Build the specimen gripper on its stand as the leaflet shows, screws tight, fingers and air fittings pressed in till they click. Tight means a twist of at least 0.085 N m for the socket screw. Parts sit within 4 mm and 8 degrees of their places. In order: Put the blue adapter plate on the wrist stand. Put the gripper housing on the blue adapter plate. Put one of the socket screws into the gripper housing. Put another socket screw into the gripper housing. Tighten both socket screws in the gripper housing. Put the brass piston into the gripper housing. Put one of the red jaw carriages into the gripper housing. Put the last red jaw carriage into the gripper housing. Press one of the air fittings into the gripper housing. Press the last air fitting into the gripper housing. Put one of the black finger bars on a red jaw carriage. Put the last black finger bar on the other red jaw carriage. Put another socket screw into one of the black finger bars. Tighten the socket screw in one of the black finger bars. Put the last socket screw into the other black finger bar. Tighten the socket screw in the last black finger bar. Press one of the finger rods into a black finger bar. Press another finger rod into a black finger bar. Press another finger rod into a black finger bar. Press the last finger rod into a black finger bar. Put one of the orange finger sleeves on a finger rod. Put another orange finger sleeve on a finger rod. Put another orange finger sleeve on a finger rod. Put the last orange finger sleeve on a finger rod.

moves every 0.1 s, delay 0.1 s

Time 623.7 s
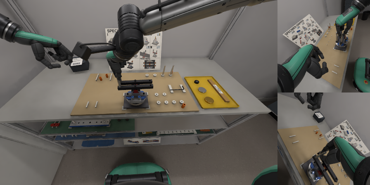C548 R479560326499600506446494584000t514537624i516557626m507545562r490543556l478541551e573491286 L426551329525594477433500426005t518467606i518439608m506457574r490460566l478461560e376524245 E497540

Rt500498500i500502500
Rt500495500i499505500m500500502r500499502l500499501
Rt501495501i499506500m500499505r500499504l500499503
Ri499503500m499499508r500497504l501498506
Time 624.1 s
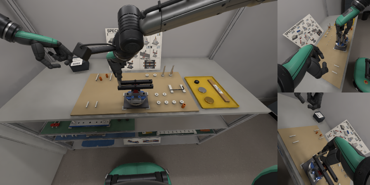C548 R479561326499600506446494584005t514533624i515561626m507545564r490542557l478541551e573491286 L426552329525594477433500426005t518467606i518439608m506457574r490460566l478461560e376524245 E497540

Rt501499500i500501500m499500505r500499505
Rm500501504
Rm500500502r500500502l500500502
Rm500500502r500500502l500500502
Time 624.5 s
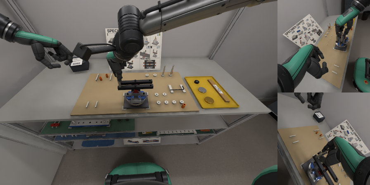C548 R479561326499600506446494584008t515531624i515563626m506544570r490541562l479539557e573491286 L426551329525594477433500426005t518467606i518439608m506457574r490460566l478461560e376524245 E497540

Rm500500502r500500502
Rm500500502r500500502l500500502
R501497500m500500502r500500502
R501489500r500500502
R501479500i500498500
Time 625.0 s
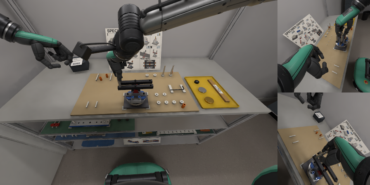C548 R479560326499600506446494584007t515531624i515563626m506544573r490540565l478539559e574491286 L426552329525594477433500426005t518467606i518439608m506457574r490460566l478461560e376524245 E497540

R503472502i500499500m500500501
R508473508
R521483520499502499500e514500495
R533493531499504499500e519505496
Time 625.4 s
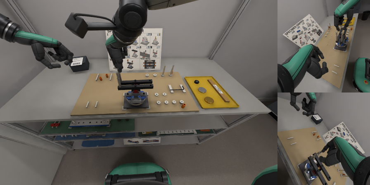C548 R481549329499600506446494584007t515531624i515562626m506544574r490540566l478539560e576490285 L426552329526594477433500426005t518467606i518439608m506457574r490460566l478461560e376524245 E497540

R538499536499505500500e521511498
R539500537499504500500e520513499
R539500537499504500500e518512499
R538499536499504500500e514511500
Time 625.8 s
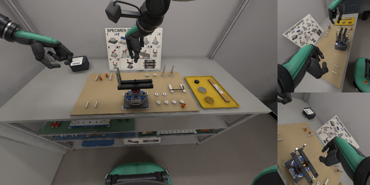C548 R497548344499600504451496587007t515531624i515562626m506544574r490540566l478539560e585493283 L426551329525594477433500426005t518467606i518439608m506457574r490460566l478461560e376524245 E497540

R538500536499504500500e512511500
R539500537500505499500
R539500537500505499500
R537502536499504500500
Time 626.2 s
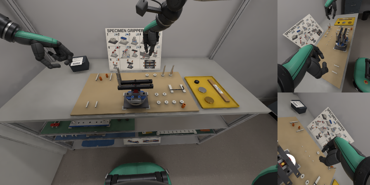C548 R514548360500600503457497590007t515531624i515562626m506544574r490540566l478539560e590498283 L426551329525594477433500426005t518467606i518439608m506457574r490460566l478461560e376524245 E497540

R536510534499504500500
R535519533500504500500e502514506
R531528530500504500500e500514507
R528535527500503500500e500517507
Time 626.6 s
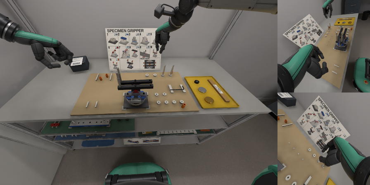C548 R529553375499600501463498593007t515531624i515562626m506544574r490540566l478539560e592505286 L426551329525594477433500426005t518467606i518439608m506457574r490460566l478461560e376524245 E497540

R526538525500503499500
R525539524500503499500
R524537524500503500500
R523535521500503500500
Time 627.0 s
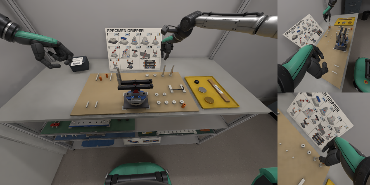C548 R540570386500600500467500594007t515531624i515562626m506544574r490540566l478539560e591513290 L426551329525594477433500426005t518467606i518439608m506457574r490460566l478461560e376524245 E497540

R515529514
R507520507
R502509503
hold
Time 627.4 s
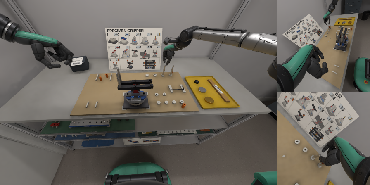C548 R546581392500600500468500595007t515531624i515562626m506544574r490540566l478539560e589521293 L426551329525594477433500426005t518467606i518439608m506457574r490460566l478461560e376524245 E497540

hold
hold
R501510499501501501500e501500500
R501520498
R500521498
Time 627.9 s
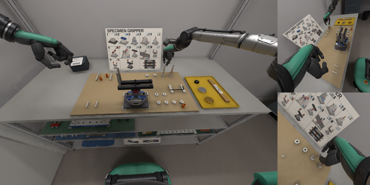C548 R546583392500600501469499595007t515531624i515562626m506544574r490540566l478539560e589521293 L426551329525594477433500426005t518467606i518439608m506457574r490460566l478461560e376524245 E497540

R500517499500501500500
R500510500
R500503500
hold
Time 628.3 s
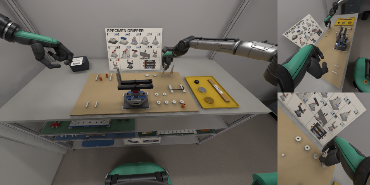C548 R546590392499600501470499595007t515531624i515562626m506544574r490540566l478539560e589524293 L426551329525594477433500426005t518467606i518439608m506457574r490460566l478461560e376524245 E497540

Rt500502500i500497500
Rt500504500i500494500
hold
Rt500504500i501494500
Rt500504500i501494500
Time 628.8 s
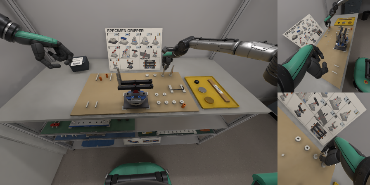C548 R546590392499600501470499595001t515534624i516557626m506544574r490540566l478539560e589524293 L426551329525594477433500426005t518467606i518439608m506457574r490460566l478461560e376524245 E497540

Rt501500500i500498499
Rt501504498i501494497m500500499r500500499l501500499
Rt501509497i502490496m500500497r500500497l501500497
Rt501513496i502490495
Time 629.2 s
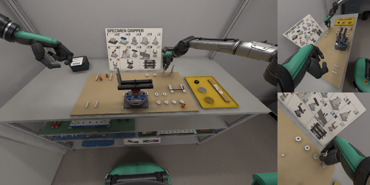C548 R546590392499600501470498595000t515534625i516554626m506544574r490540566l479539559e589524293 L426551329525594477433500426005t518467606i518439608m506457574r490460566l478461560e376524245 E497540

R500495500m500500497r500500497l501500497
R500489500i502489496m500500497r500500497l501500498
R500486500m500500497l500500498
R500486500m500500497r500500497l500500498
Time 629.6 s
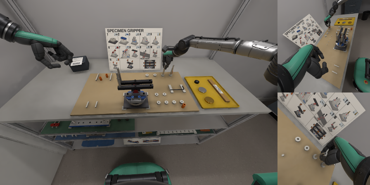C548 R546588392499600501470499595000t515536624i517555625m506544570r490540562l479539556e589523293 L426551329525594477433500426005t518467606i518439608m506457574r490460566l478461560e376524245 E497540

R500491500
Rm500500497r500500497l500501498
hold
Rm500500497r499501498l500501498
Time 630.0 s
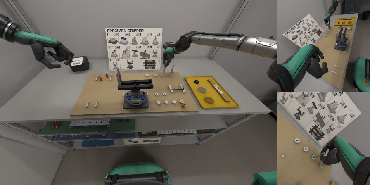C548 R546585392499600501470499595000t515536624i517555626m507544566r491540558l479540553e589522293 L426551329525594477433500426005t518467606i518439608m506457574r490460566l478461560e376524245 E497540

R499498498
R496495492
R491490484t502511497m500501498r500501499l500501499
R485483475e511479489
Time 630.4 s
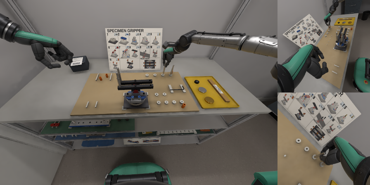C548 R545583389499600501470499595000t515536624i517555626m507544564r490541557l479541552e590521292 L426551329525594477433500426005t518467606i518439608m506457574r490460566l478461560e376524245 E497540

R481478467501500500500
R478475462r500502499
R477476461
R477476462500500500500
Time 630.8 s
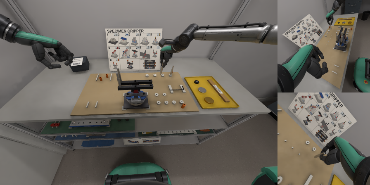C548 R537575375499600503470497595000t515536624i517555626m507545563r490543556l478542551e596513287 L426552329526594477433500426005t518467606i518439608m506457574r490460566l478461560e376524245 E497540

R477476462e507481486
R477475461500500499500
R477475461
R477474461500500500500
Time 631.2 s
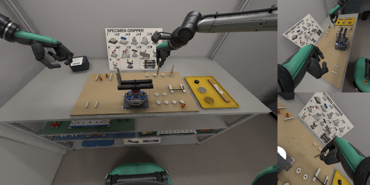C548 R527564358500600504470496595000t515536624i517555626m507545562r490543556l478542551e599505280 L426551329526594477433500426005t518467606i518439608m506457574r490460566l478461560e376524245 E497540

R477475461500499500500e500484490
R478476463e498483491
R479479466500500500500e496485493
R485489475
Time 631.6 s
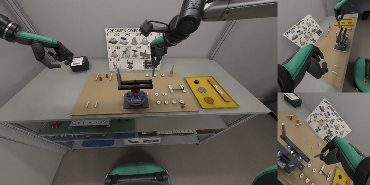C548 R518555342500600505470495595000t515536624i517555626m507545562r490543556l478542551e600498276 L426552329525594477433500426005t518467606i518439608m506457574r490460566l478461560e376524245 E497540

R491499485t503511497
R496501493
hold
hold
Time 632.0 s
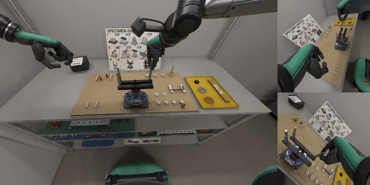C548 R514553336500600505470495595000t516536624i517555626m507545562r490543556l478542551e599496275 L426552329525594477433500426005t518467606i518439608m506457574r490460566l478461560e376524245 E497540

hold
R500501500
R500504500
R501505499
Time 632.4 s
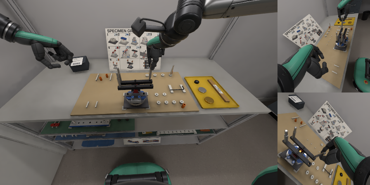C548 R514554336500600505470496595000t516536624i517555626m507545562r490543556l478542551e599496275 L426552329525594477433500426005t518467606i518439608m506457574r490460566l478461560e376524245 E497540

R501505499
R500505500
R500505500
R500505500
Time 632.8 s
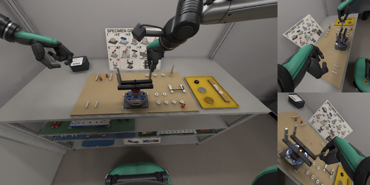C548 R514556336500600504470496595000t516536624i517555626m507545562r490543556l478542551e599497276 L426552329525594477433500426005t518467606i518439608m506457574r490460566l478461560e376524245 E497540

R500505500
R500505499
R500505499
R500505500
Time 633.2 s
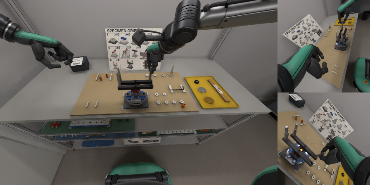C548 R514559336500600504470496595000t516536624i517555626m507545562r490543556l478542551e599497276 L426552329525594477433500426005t518467606i518439608m506457574r490460566l478461560e376524245 E497540

R500504500
hold
R500500500
hold
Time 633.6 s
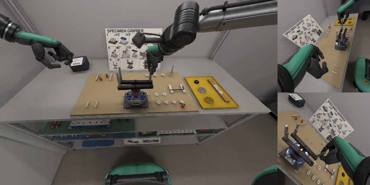C548 R514560336500600505470496595000t516536624i517555626m507545562r490543556l478542551e599498277 L426552329525594477433500426005t518467606i518439608m506457574r490460566l478461560e376524245 E497540

hold
hold
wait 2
Rt503512496i501487495
Rt504519492i503481491m500500501r500500501
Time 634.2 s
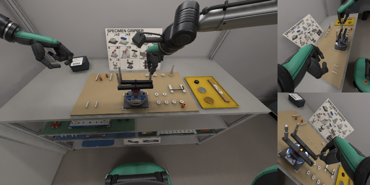C548 R514560336500600505470496595000t516536624i517555626m507545562r490543556l478542551e599498276 L426552329525594477433500426005t518467606i518439608m506457574r490460566l478461560e376524245 E497540

Rt504522491i503478490
R501501500t504522491i504477490
R502502500r500500499
R503504499m500500499
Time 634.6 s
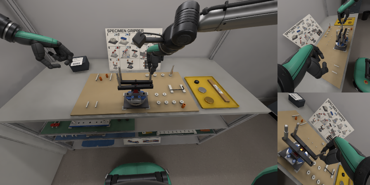C548 R515560336500600505470496595000t516537624i518554626m507545563r490543557l478542551e599498276 L426552329525594477433500426005t518467606i518439608m506457574r490460566l478461560e376524245 E497540

R502505499
R501506500
R501508500
R501510500
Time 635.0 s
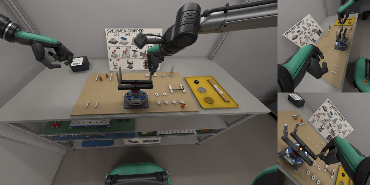C548 R515560337500600505470495595000t517537624i518554626m507545562r490543556l478542551e600499276 L426552329525594477433500426005t518467606i518439608m506457574r490460566l478461560e376524245 E497540

R501512499
R500500501500500500500
R501500500499500499500t501521492i503476489
hold
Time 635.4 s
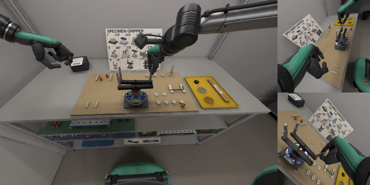C548 R515560337499600506470495595000t517537624i518555626m507545562r490543556l478541551e600499276 L426552329525594477433500426005t518467606i518439608m506457574r490460566l478461560e376524245 E497540

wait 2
R500501500
R500500500
hold
Rt503522491i504477489
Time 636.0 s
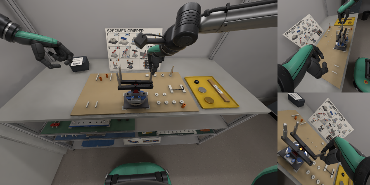C548 R516560337500600505470495595000t515536624i517554626m507545562r490543556l478541551e600499276 L426551329525594477433500426005t518467606i518439608m506457574r490460566l478461560e376524245 E497540

hold
hold
R500499500
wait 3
R501500500t501514495i502486494
R501501499t500502499i500498499
R500502499t500499500i500501500
Rt500498500i500501500
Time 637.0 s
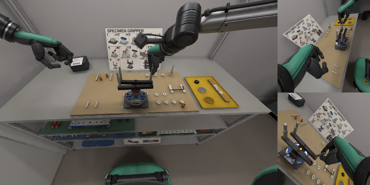C548 R516560336500600505470495595000t515536624i516555626m507545562r490543556l478541551e600499276 L426552329526594477433500426005t518467606i518439608m506457574r490460566l478461560e376524245 E497540

Rt500498500i500501500
Rt500498500i500502500
Rt500494500i499508499m500499503r500498502l500499502
Rt500495500i499508499m500499504r500499504l500499503
Rt500498500i499506499m500499508r500497505l500500505
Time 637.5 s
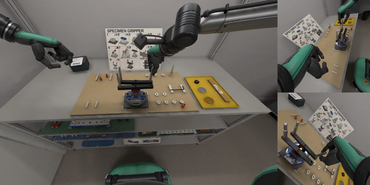C548 R516560336500600505470495595005t515532624i516559626m507545563r490542556l478541551e600499276 L426552329525594477433500426005t518467606i518439608m506457574r490460566l478461560e376524245 E497540

Rt500501500i500501500r500499506l500500504
hold
Rm500500502r500501503l500500502
Ri500499500m500500502r500500502
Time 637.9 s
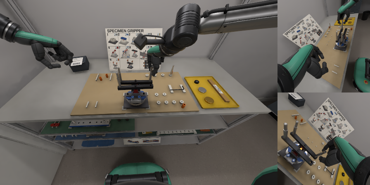C548 R515561336500600505470495595008t515530624i515564625m507544571r490540563l478541556e600499276 L426552329525594477433500426005t518467606i518439608m506457574r490460566l478461560e376524245 E497540

Rm500500502r500500502
Rm499500502l501498502
R500496500
R500486500m500500501
R503480503
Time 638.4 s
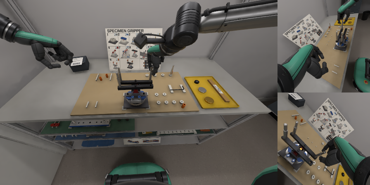C548 R515559336500600505470495595008t515531624i516563625m506543573r490541566l479539559e600499276 L426552329525594477433500426005t518467606i518439608m506457574r490460566l478461560e376524245 E497540

R509484510t501506499i501494499m500500499r500500499
R516494519499500500500t500501500i499500500m500500501r500500501
R524507529t501507498i501493498m500500499r500500499l500500499
R530517536499500500500t499498501i499502501m500500501r500500501l500500501e507513502
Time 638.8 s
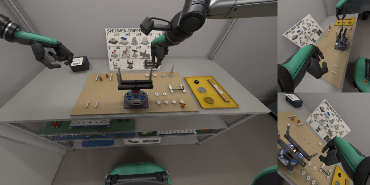C548 R520554342500600504470496595003t515533624i516561625m506543574r490540566l479539559e602499275 L426551329526594477433500426005t518467606i518439608m506457574r490460566l478461560e376524245 E497540

R533520538499500500500e505513503
R533519538l500500501e503514505
R532520538499500500500i500501500e501514507
R532519538
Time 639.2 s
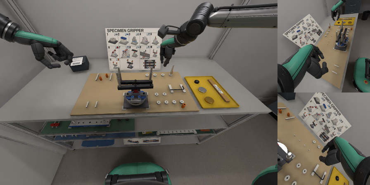C548 R534562359500600502470498595006t515532625i515562626m506543574r490541566l479539560e604505276 L426551329525594477433500426005t518467606i518439608m506457574r490460566l478461560e376524245 E497540

R532519538500500500500
R532520538
R531519539500500500500
R531518538
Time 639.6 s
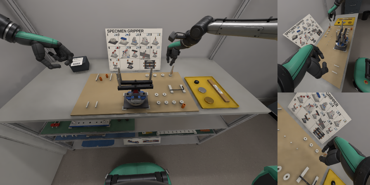C548 R548571376500600501470499595006t515532625i516562625m506543574r490541566l478539560e602512281 L426552329525594477433500426005t518467606i518439608m506457574r490460566l478461560e376524245 E497540

R530518537500500500500
R526518532500500501500
R517516521
R509513511500500500500e491506507
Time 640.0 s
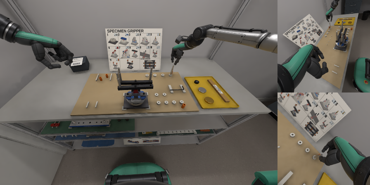C548 R560579391499600500469500595006t515532625i516562625m506543574r490541566l478539560e596521288 L426552329525594477433500426005t518467606i518439608m506457574r490460566l478461560e376524245 E497540

R502506504e495501503
hold
hold
R500500500
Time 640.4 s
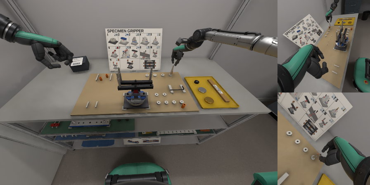C548 R561581393499600500469500595006t515532625i516562625m506543574r490541566l478539560e594523290 L426552329525594477433500426005t518467606i518439608m506457574r490460566l478461560e376524245 E497540

hold
hold
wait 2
R499499499
hold
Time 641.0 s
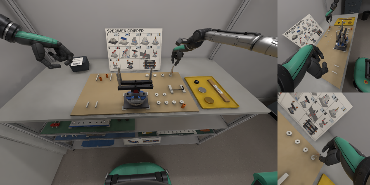C548 R561581393499600500469500595006t515532625i516562625m506543574r490541566l478539560e594523290 L426552329525594477433500426005t518467606i518439608m506457574r490460566l478461560e376524245 E497540

hold
R501510500501500500500
R501520500
R501522500
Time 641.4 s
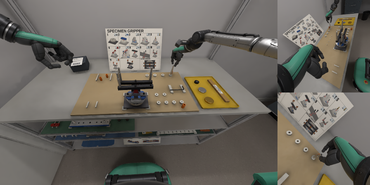C548 R561584393499600501469499595006t515532625i516562625m506543574r490541566l478539560e594523290 L426552329525594477433500426005t518467606i518439608m506457574r490460566l478461560e376524245 E497540

R501517501
R500510500
hold
hold
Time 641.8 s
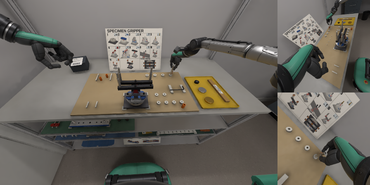C548 R561590393499600501469499595006t515532625i516562625m506543574r490541566l478539560e594527291 L426552329525594477433500426005t518467606i518439608m506457574r490460566l478461560e376524245 E497540

Rt500504500i500498500
Rt500507500i500495500
hold
Rt500506499i500495500
Rt500503499i500498499
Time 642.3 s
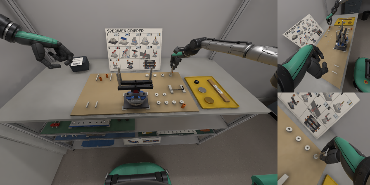C548 R561590393499600501469499595000t515537625i516559626m506543574r490541566l478539560e594527291 L426552329525594477433500426005t518467606i518439608m506457574r490460566l478461560e376524245 E497540

Rt501506498i501494498m500500499r500500499l500500499
Rt501510496i502490496m500500497r500500497l501500497
Rt502512496i502488496
R500498500m500500497r500500497l501501497
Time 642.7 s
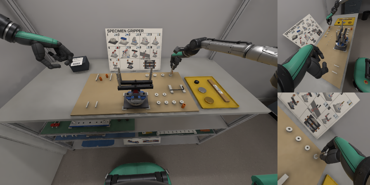C548 R561590393499600501469499595000t515538624i516558625m506543573r490541565l479539559e594527291 L426552329525594477433500426005t518467606i518439608m506457574r490460566l478461560e376524245 E497540

R500494500m500500497r500500497l501501497
R500489500m500500497
R500487499m500500497r500500497l500500498
R500487499
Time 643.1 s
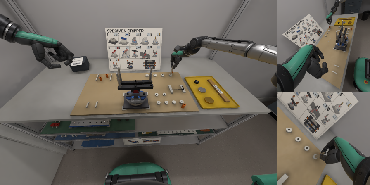C548 R561588393499600501469499595000t515538624i516557625m506544569r491540561l480540555e594526290 L426552329525594477433500426005t518467606i518439608m506457574r490460566l478461560e376524245 E497540

R500491500m500500497r499500497l500500498
hold
Rm500500497r500501498l500501498
hold
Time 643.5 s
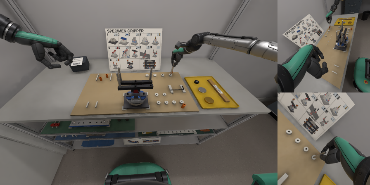C548 R561585393499600501469499595000t515538624i516557625m507544566r490540558l479540553e594525290 L426552329525594477433500426005t518467606i518439608m506457574r490460566l478461560e376524245 E497540

R500498500
R500489499m500501498r499501499l500501499
R498478496500501500500e502486497
R490472485501505499500
R480471473501510499500r500501499
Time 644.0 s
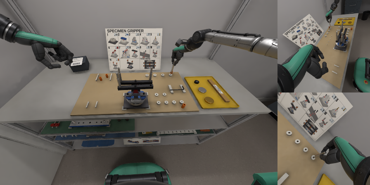C548 R561580392499600501470499595000t515538624i516557625m507545563r490542557l478541551e595522289 L426552329525594477433500426005t518467606i518439608m506457574r490460566l478461560e376524245 E497540

R474475464501513500500
R471480459501514500500
R469483457500515499500
R468483458500515499500e502486492
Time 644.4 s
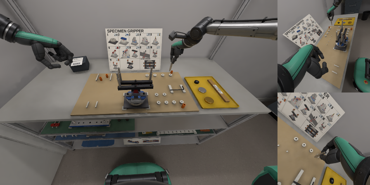C548 R551570378500600503487497599000t515538624i516557625m507545563r490543556l478542551e600511282 L426552329526594477433500426005t518467606i518439608m506457574r490460566l478461560e376524245 E497540

R469483458500515499500e498487495
R469483458500515500500e493483497
R468483458500514499500e488480499
R468483457500514499500e483479501
